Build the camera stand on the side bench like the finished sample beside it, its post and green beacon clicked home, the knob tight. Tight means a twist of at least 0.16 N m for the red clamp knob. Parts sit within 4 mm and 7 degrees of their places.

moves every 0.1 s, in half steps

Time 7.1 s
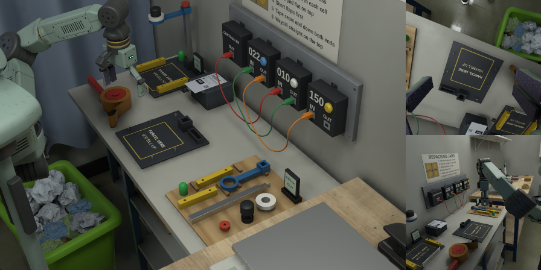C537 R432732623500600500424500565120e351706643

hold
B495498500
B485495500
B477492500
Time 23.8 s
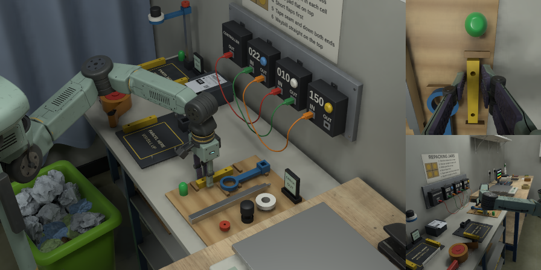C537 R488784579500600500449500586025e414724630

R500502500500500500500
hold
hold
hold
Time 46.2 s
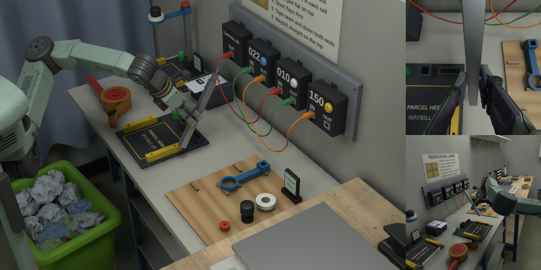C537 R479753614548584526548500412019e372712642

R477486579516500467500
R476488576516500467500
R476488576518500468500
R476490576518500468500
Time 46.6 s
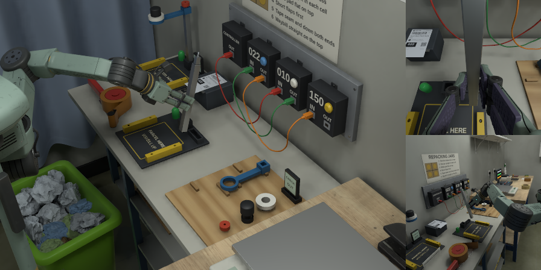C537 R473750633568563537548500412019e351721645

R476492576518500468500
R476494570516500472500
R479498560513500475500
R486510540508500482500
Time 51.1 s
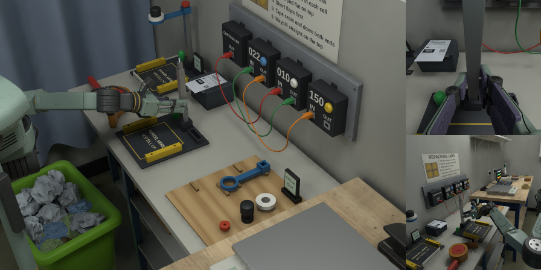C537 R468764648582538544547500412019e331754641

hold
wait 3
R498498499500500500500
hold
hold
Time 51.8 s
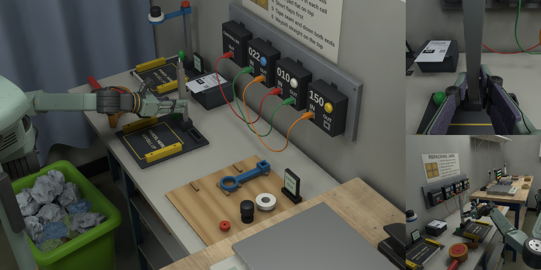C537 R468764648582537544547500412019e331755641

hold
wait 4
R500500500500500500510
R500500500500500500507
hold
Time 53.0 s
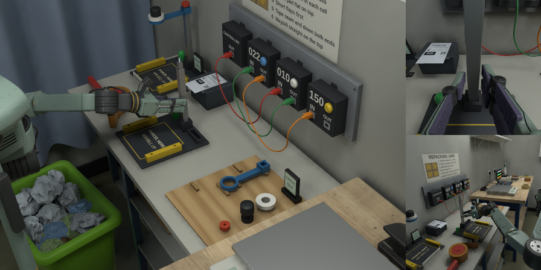C537 R467762647583535544547500412027e330755640

R464440481e468462493
R458428475e467442493
R473432461499500504500e491432501
R501446449497500509540
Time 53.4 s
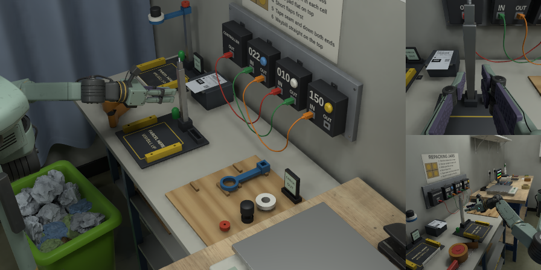C537 R460748640582536544547500412027e325745639

R538470435492500518540
R564488425488500521540e624414533
R580500422488498523537e645420527
R582506423488498523500e648430513
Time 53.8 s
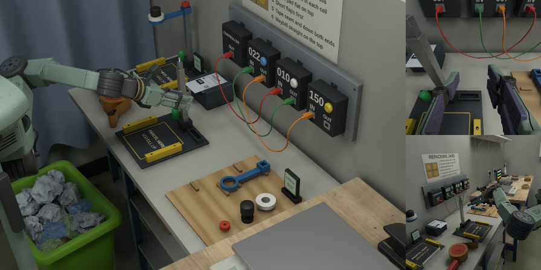C537 R474746625575552541548500412051e348728645

R579508426488500521500e639444498
R581508427489500519500
R581508427492500516500
R581506427493500514500
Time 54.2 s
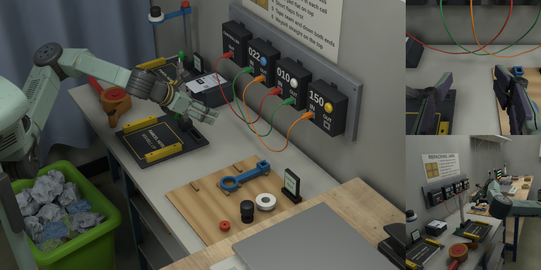C537 R492747609567565537548500412068e377718643

R580506428493498513500
R581506425492498510500
R581506427495500509500
R581506427495500509500
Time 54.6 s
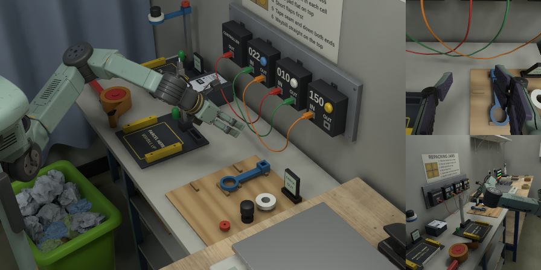C537 R507748596561571535549500413068e402714634

R583506427495500507500
R580506428496500505500
R581506427496500505500
R580506428496500505500
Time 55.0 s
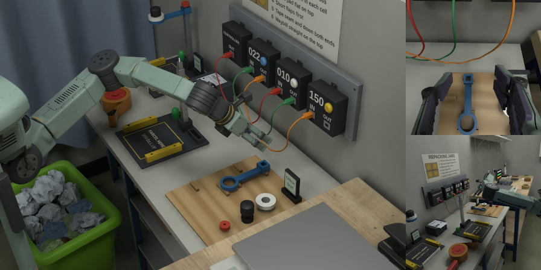C537 R527750578556576532550500413068e422714620

R582506429496500505500
R581508431496500505500
R579512432496500505500
R567518441497500503500
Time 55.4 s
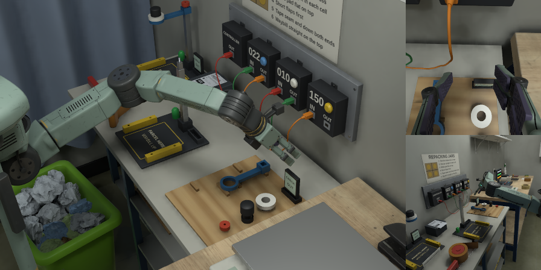C537 R542751565552580531551500414068e438716600

R542526464
R520530486
R506520500
hold
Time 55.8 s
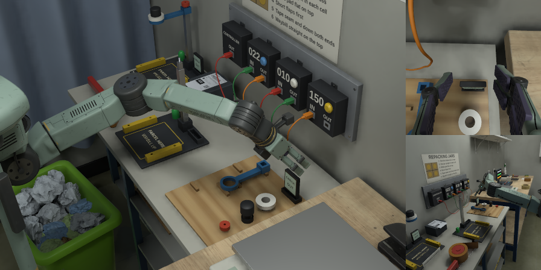C537 R548756560552580530551500414068e442719594

R499502502500500500500
hold
hold
R500506500
R500514500
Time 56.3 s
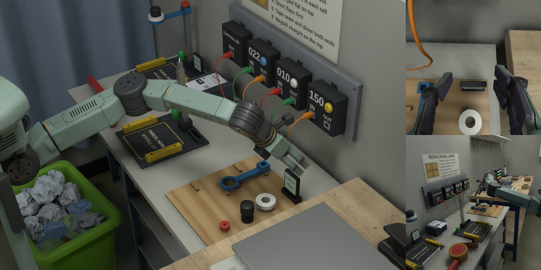C537 R547757560552580530551500414068e442719594

R500528500499500502500
R500538500
R500544500499500502500
R497546501499500502500
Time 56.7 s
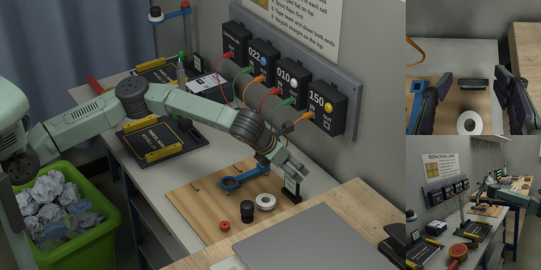C537 R547764560551581530551500414068e443722595

R497544501497500503500
R500540500
R500530500
R500518500
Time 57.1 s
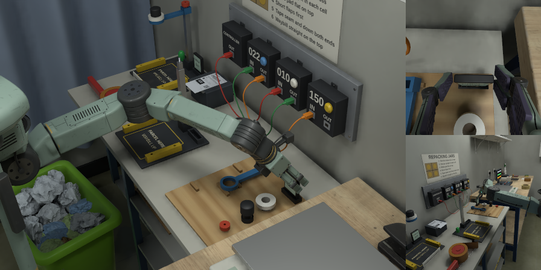C537 R547773560550582529551500414068e443726596

R498508499
hold
R500500500
R501500503499500502482
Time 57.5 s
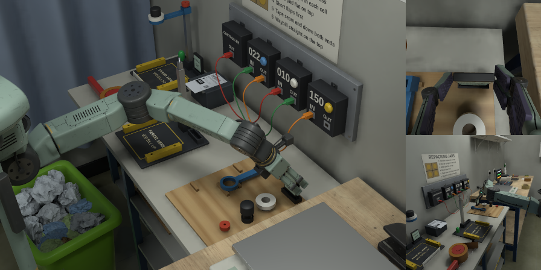C537 R547774560550582529551500414068e443727596

R500500500
hold
hold
hold
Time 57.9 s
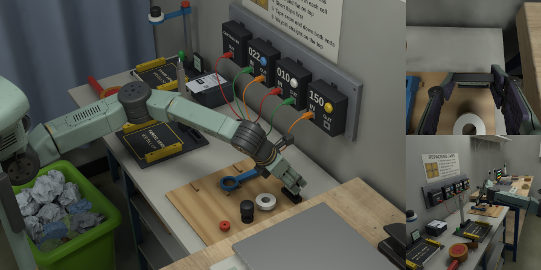C537 R547774560549582529550500414056e443727596

hold
R500496500
R500480500
R497460503
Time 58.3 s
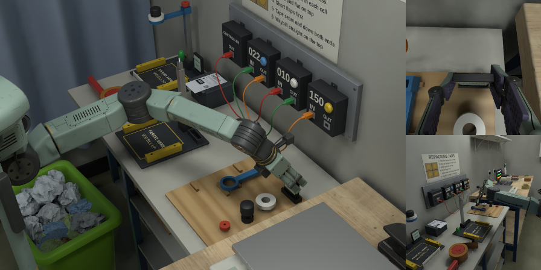C537 R547772560549582529550500414055e443726596

R481438512
R459428526
R431442540
R414470553
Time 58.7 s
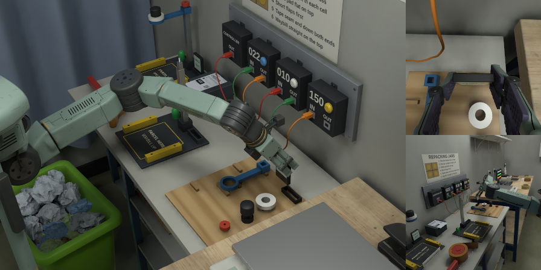C537 R539759565550582529550499414055e438719603

R404492562
R407502565
R409506572501502503500
R415508578
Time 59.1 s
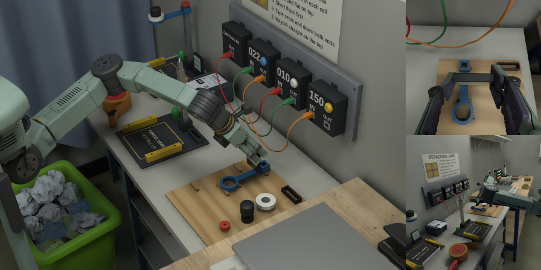C537 R519758578550582528550500413055e422717621

R422508585
R429508588
R432508593500500500500e406520563
R435508596500502500500
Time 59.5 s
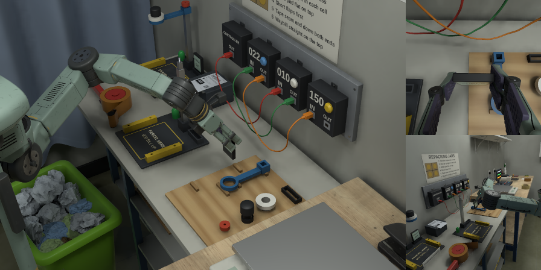C537 R505760594550582528549500413055e402719636

R439506595
R440506598
R442504598
R443506597499502502500
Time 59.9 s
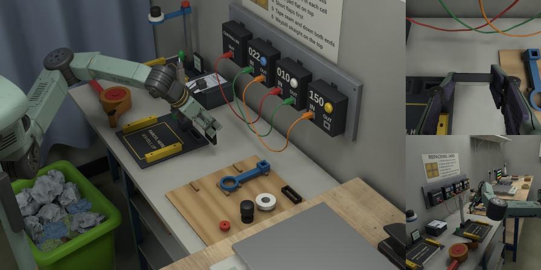C537 R490761617551582528548500412055e381723644

R444508595
R452510583
R468520555
R485526524
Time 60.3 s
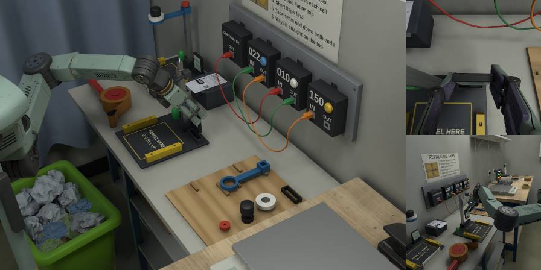C537 R480764634550582527547500412055e365728647

R495518507
hold
hold
hold
hold
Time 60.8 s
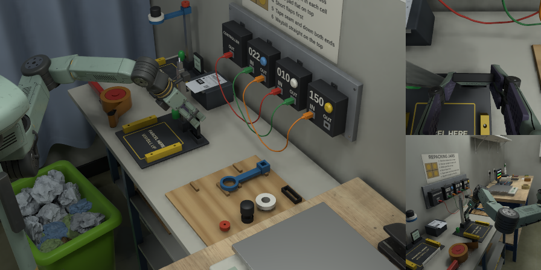C537 R479766635550582527548500412055e364729647

R499504497
R499508497
R499510497
R500510500
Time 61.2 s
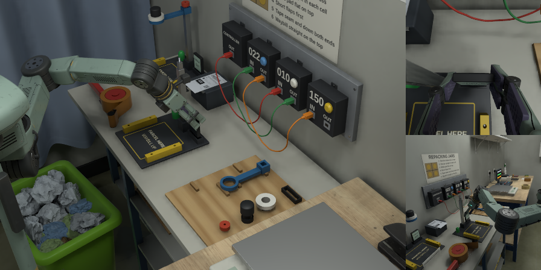C537 R479768634550582527548500412055e364730647

R500510500
R500510500
R500510500
R500510500
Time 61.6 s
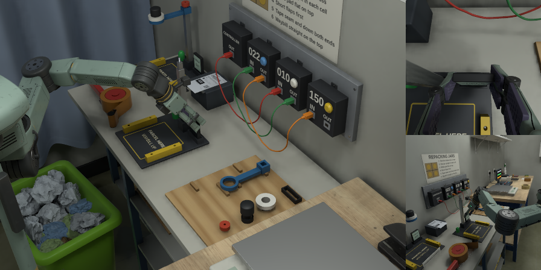C537 R479770634550582527548500412055e364731647

R500510500
R498510499
R498508499
R500508500
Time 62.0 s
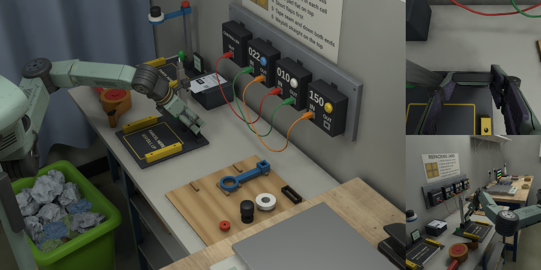C537 R479772634550582527548500412055e363732647

R500508500499500502500
R500508500
R500506500
hold
hold
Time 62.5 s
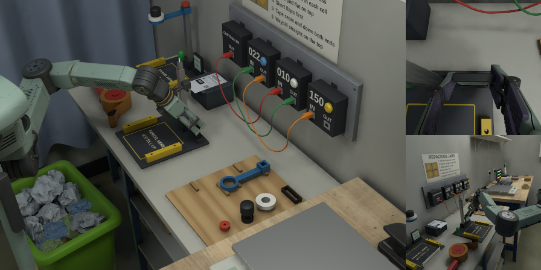C537 R479773634550582527548500412055e364733647

R500504500500500500510
R500504500500500500508
hold
hold
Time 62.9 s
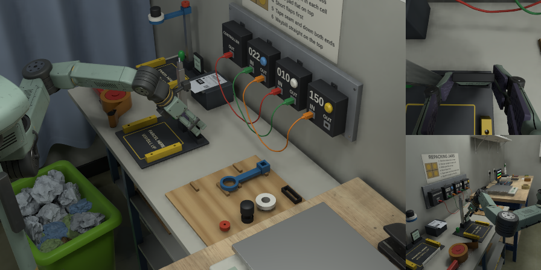C537 R479774634550582527548500412063e364733647

R500496500
R500484500
R501466498
R505442493
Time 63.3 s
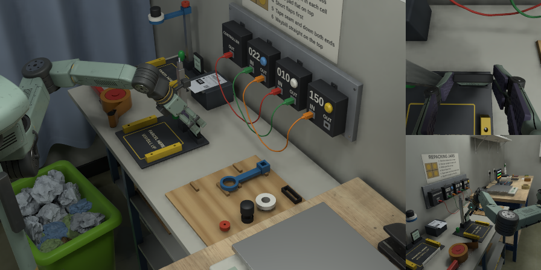C537 R479770634550582527548500412063e364731647

R512434483499500504500
R533446459495500509500
R551470433493500514467
R560492419492498516500
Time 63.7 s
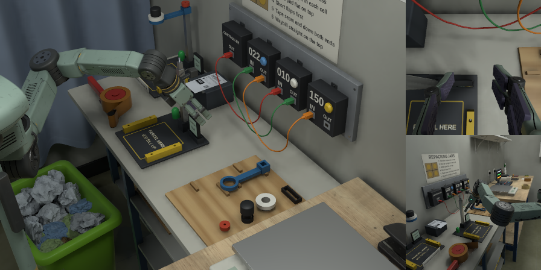C537 R485760626545586524548500412062e375723645

R561506415492498518500
R561514415490498518500
R563516416490500516500
R561516417490500516500
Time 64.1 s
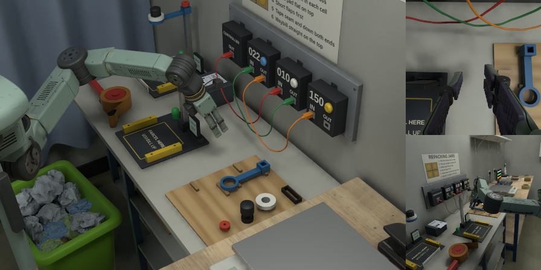C537 R499762609534592519549500413031e398719638

R561516415490500516500
R561516417492498516500
R560516419492500516500
R557520422490500516500e586518430
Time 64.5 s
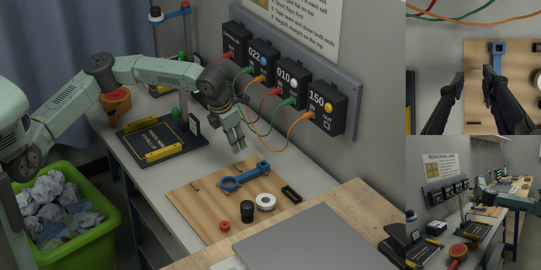C537 R512765591521597512549500413030e419719624

R548526434492500512500
R530532457495500507500
R512528485
R503516499
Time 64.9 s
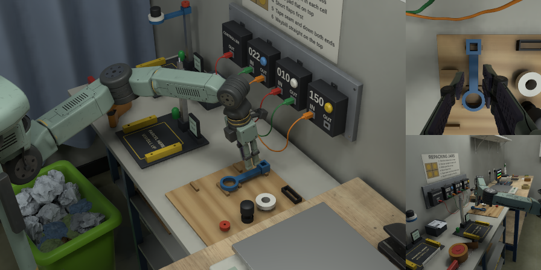C537 R519771582515598509549500413030e429723616

hold
hold
R500502500
R500506500
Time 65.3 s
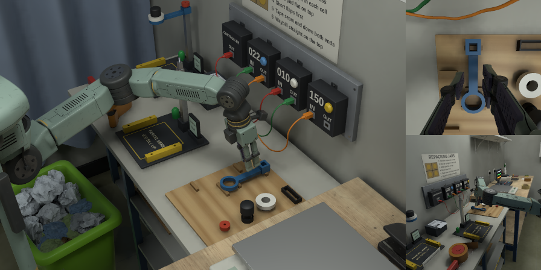C537 R519772582516598509549500413030e429724616

R500514500
R500526500
R500538500
R500542500
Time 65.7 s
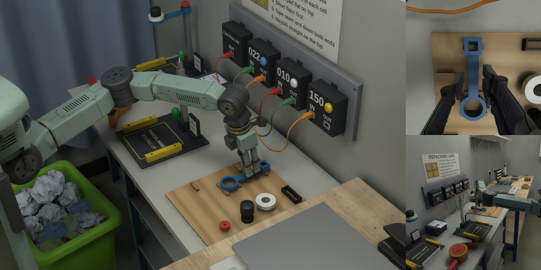C537 R519778582515598509549500413030e429726617

R500540500
R498532499
R500520500
R500508500
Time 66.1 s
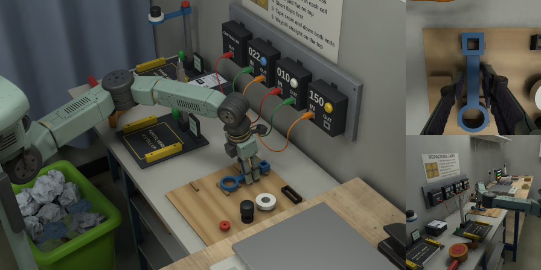C537 R519784582516598509549500413030e429729617

hold
R500500500499500502482
R500500500
hold
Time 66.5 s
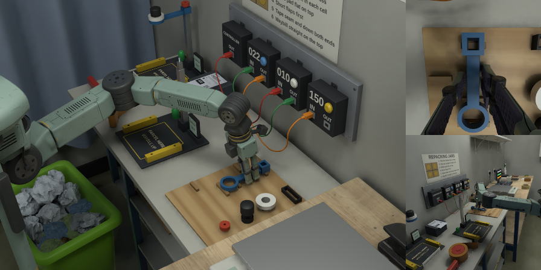C537 R519784582515599508549500413023e429730617

hold
hold
hold
R500498500
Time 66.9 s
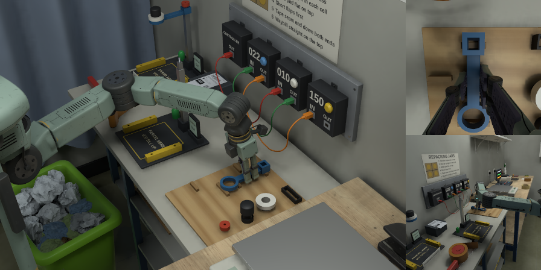C537 R519784582515599508549500413019e429730617

R499486502
R497468503
R486444516
R472426531
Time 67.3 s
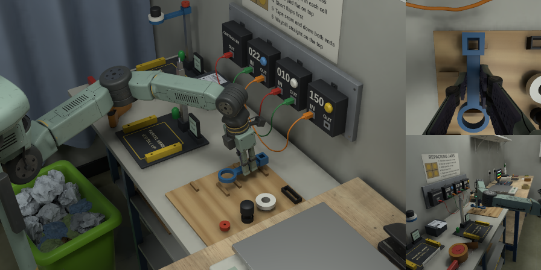C537 R517776584515598509549500413019e428726618

R457422544
R449424554
R445434559500500500500
R443436561
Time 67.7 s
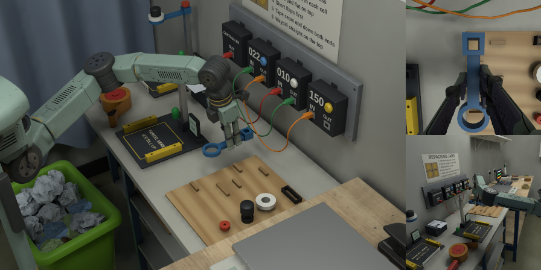C537 R506760595516598509549500413019e417719626

R442440562
R440440562e442482533
R442440562
R442440562
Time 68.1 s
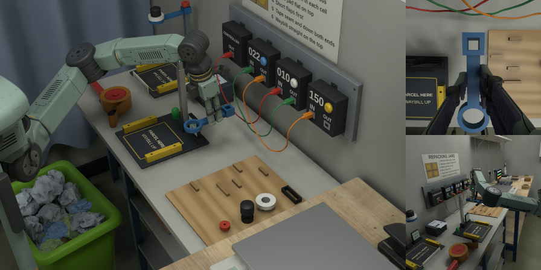C537 R493747608516598508549500413019e404714633

R442438562499502502500
R442438562
R440438564
R440440564502500501500
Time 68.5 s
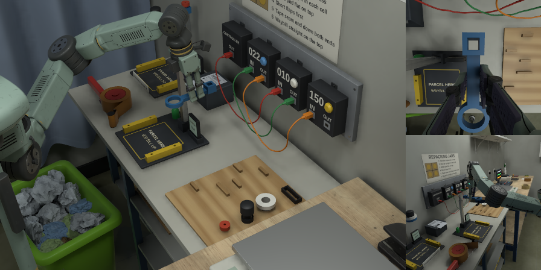C537 R481734621516598508548499412019e392709637

R442440562
R442440562
R442440562
R442440562
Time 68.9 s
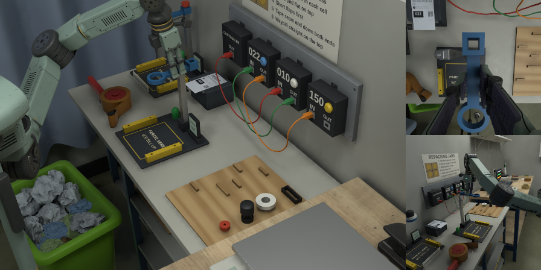C537 R468721635516598508548500412019e381705638

R449448556e468488501
R459462545500502500500
R473488529
R487508514
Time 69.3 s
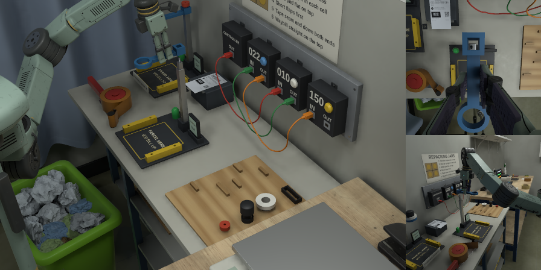C537 R460715643516598508547500412019e374703639

R496514505
hold
hold
hold
R500502500
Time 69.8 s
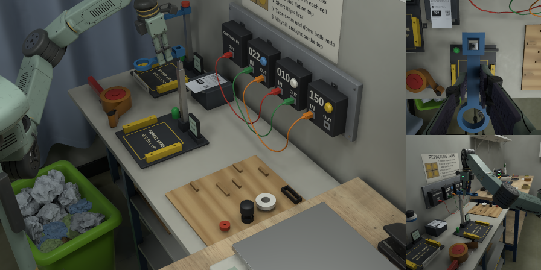C537 R460717643516598508547500412019e373704639

R499508502499500502500
R499510502
R500510500
R500510500
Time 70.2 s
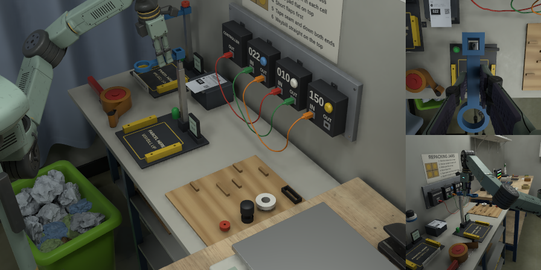C537 R460719643515599508547500412019e373705639

R500510500e491500501
R500510500e488490498
R500510500e487486495
R500510500e486494497
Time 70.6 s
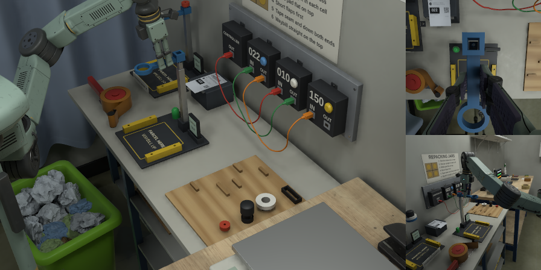C537 R460721643515599508547500412019e371703639

R500510500
R500510500
R500510500
R500510500
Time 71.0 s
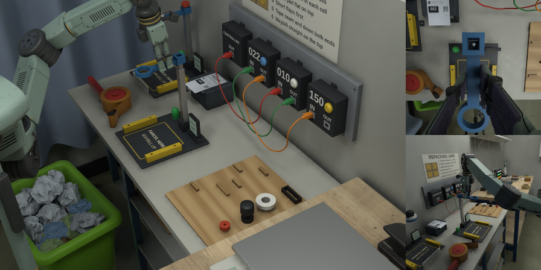C537 R460723643515599508547500412019e370704639

R500510500
R500510500
R500510500
R500510500
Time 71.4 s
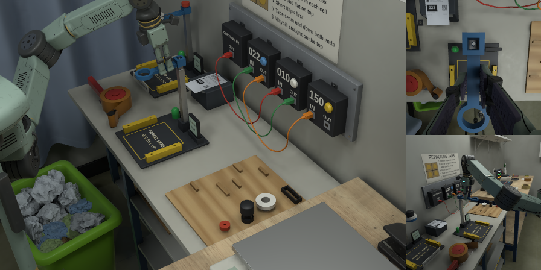C537 R460726643515599508547500412019e370705640

R500510500
R500510500
R500510500
R499510502
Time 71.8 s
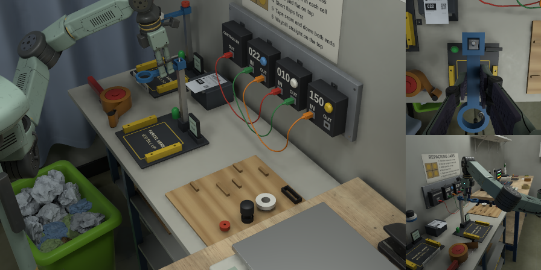C537 R460728643515599508547500412019e369706640

R499510502
R500508500
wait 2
R500500500500500500500
hold
